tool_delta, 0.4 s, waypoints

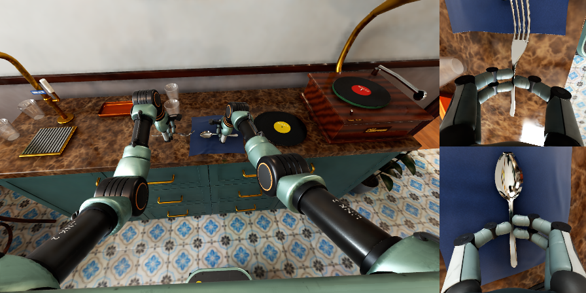R 1 644 593, -27 90 34, -1 -36 93, 1, tips 0 -10 129, 12 7 131, -12 8 130. L -217 592 547, 11 96 25, 5 24 -97, 0, tips 0 10 129, 12 -7 131, -12 -7 131. Base. Camera 1559, 0 78 62, 100 0 0

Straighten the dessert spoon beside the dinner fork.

R499500502500500500503t500498500i500502500m500502500 L500500500500500500501t500495499i500509493m500510492 B500500500
